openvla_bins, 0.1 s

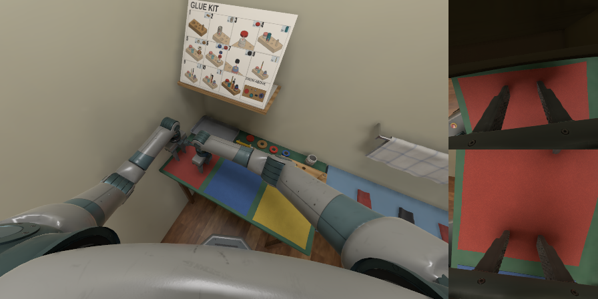R -117 101 889, -8 54 84, 48 -71 51, 54. L -266 34 935, -5 56 83, 48 -71 51, 54. Base. Head 6 54. Camera 799, 0 -58 -81

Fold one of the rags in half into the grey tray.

128 130 129 128 128 128 108 128 129 130 128 128 128 108 128 128 128 128 128
